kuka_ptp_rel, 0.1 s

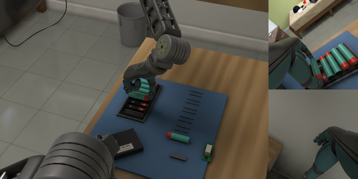R joints 15 38 4 114 36 -89 11, 535 -382 309, 0 0 -100, 100 0 0, 96, tips 15 -12 123, 21 106 124, 4 106 125, -13 107 122. L joints 29 49 -67 107 76 -98 -126, 272 221 59, 1 0 -100, 100 0 1, 41, tips 15 -9 124, 15 -83 125, 6 -45 63, -10 -43 55. Torso joints 504. Camera 578 -591 830, -28 70 -66, 93 36 -1

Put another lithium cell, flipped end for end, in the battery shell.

L: PTP_REL {A1 -0.20, A2 -0.22, A3 -0.22, A4 -0.59, A5 -0.35, A6 0.40, A7 -0.35}
L: GRIP(25.5)
